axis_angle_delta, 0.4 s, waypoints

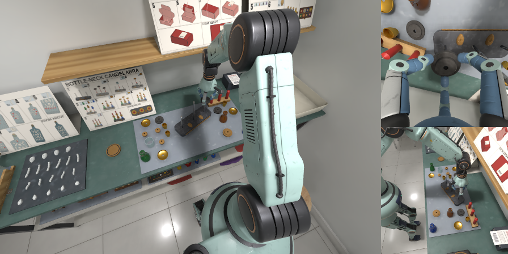R 547 -99 157, 0 0 -100, 14 99 1, 51, tips 0 -31 146, 31 18 146, -29 17 146. Base. Head -20 57. Camera 36 186 746, 51 -19 -84, -35 -94 0

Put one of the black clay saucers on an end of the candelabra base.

position: 0.0 0.0 -0.8; gripper: 3.6; thumb: 0.0 1.4 -0.5; index: -1.8 -0.9 -0.6; middle: 1.8 -0.9 -0.7
